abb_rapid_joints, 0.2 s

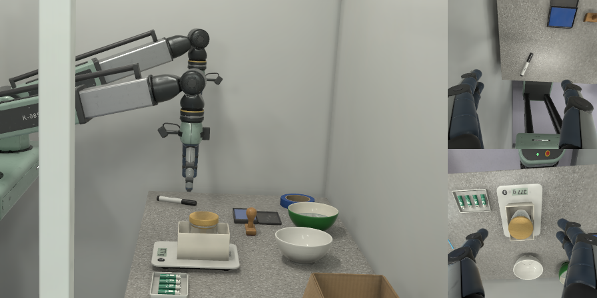R joints 5 105 154 0 -105 -95, 604 -223 216, 0 0 -100, 0 100 0, 115, tips 0 -67 145, 12 65 147, -12 66 147. L joints 12 111 197 0 -111 78, 615 285 290, 0 0 -100, 0 -100 0, 126, tips 0 75 145, 12 -74 147, -12 -74 147. Torso joints 715. Camera 595 -1936 672, 5 98 -21, 100 -4 5
T_ROB_R: MoveAbsJ [5.5,104.7,154.0,-0.1,-104.5,-95.4], vmax, fine, tool0;
T_ROB_R: g_MoveTo 115.3;
T_ROB_R: Set_thumb [0.0,-67.0,145.4];
T_ROB_R: Set_index [11.5,65.0,146.9];
T_ROB_R: Set_middle [-11.5,65.8,146.9];
T_ROB_L: MoveAbsJ [11.5,110.9,196.7,0.0,-110.9,78.5], vmax, fine, tool0;
T_ROB_L: g_MoveTo 126.1;
T_ROB_L: Set_thumb [0.0,75.2,145.4];
T_ROB_L: Set_index [11.5,-74.1,146.5];
T_ROB_L: Set_middle [-11.5,-74.1,146.5];
Set_torso [715.0];

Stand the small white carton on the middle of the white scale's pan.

Stop;
